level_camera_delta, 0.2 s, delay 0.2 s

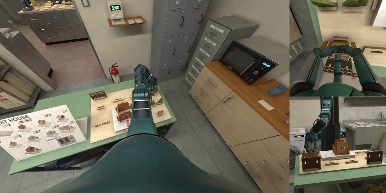R 64 656 551, 12 99 8, -97 10 21, 3, tips 0 -8 152, 6 4 152, -13 8 153. Base. Camera 759, 0 81 59, 100 0 0

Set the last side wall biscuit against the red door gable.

R497476498500498500497t500507496i490494494m513492493 B500500500
